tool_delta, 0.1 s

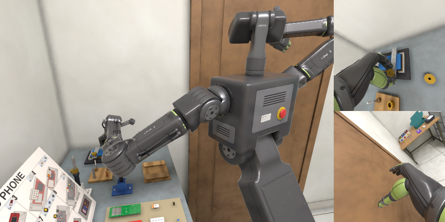R 548 -8 1074, 8 14 99, 97 20 -10, 96, tips 15 -12 123, 21 106 124, 4 106 125, -13 107 122, -28 104 102. L -300 518 916, 0 100 -1, 60 -1 -80, 32, tips 15 -23 124, 24 -70 125, 6 -70 125, -10 -41 64, -21 -39 58. Base. Camera 578, -1 32 95, 100 2 0

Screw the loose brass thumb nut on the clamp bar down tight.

R500500500500500500500 L500500500500500447499t500499500i500500500m500501500r500500502l500500502 B500500500
